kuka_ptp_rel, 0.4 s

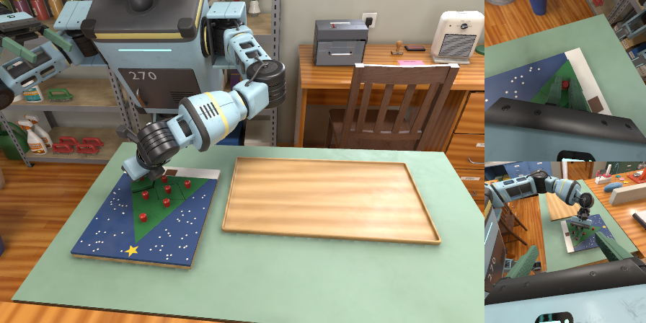R joints 94 40 -18 121 -73 87 -10, 412 -129 343, 15 85 -51, 99 -10 13, 110. L joints 114 30 -94 80 -52 75 -83, 510 68 49, -37 -52 -77, -82 58 0, 15. Torso joints 396. Base. Camera 1134 441 593, -78 -13 -61, -13 99 -4

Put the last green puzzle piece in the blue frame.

L: PTP_REL {A1 -0.95, A2 -0.23, A3 -0.18, A4 -0.43, A5 -0.52, A6 -0.54, A7 -0.60}
L: GRIP(0.0)
